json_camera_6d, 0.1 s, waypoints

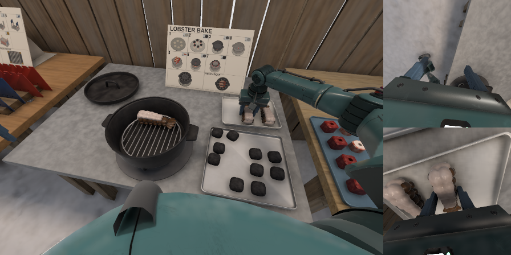R 257 -68 734, 3 55 83, -99 -12 11, 48. L -470 62 370, 0 65 76, 20 -75 63, 88. Base. Camera 526, 0 -66 -75
{"right": {"position": [0.257, -0.068, 0.734], "rotation": [-0.166, 0.825, -0.540, -0.986, -0.124, 0.113], "gripper": 0.048}, "left": {"position": [-0.470, 0.062, 0.370], "rotation": [-0.980, -0.152, 0.130, 0.200, -0.747, 0.634], "gripper": 0.088}, "base": [0.000, 0.000, 0.000]}

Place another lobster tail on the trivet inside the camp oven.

{"right": {"position": [0.257, -0.078, 0.723], "rotation": [-0.166, 0.825, -0.540, -0.986, -0.124, 0.113], "gripper": 0.044}, "left": {"position": [-0.470, 0.062, 0.370], "rotation": [-0.980, -0.145, 0.137, 0.199, -0.741, 0.641], "gripper": 0.088}, "base": [0.000, 0.000, 0.000]}
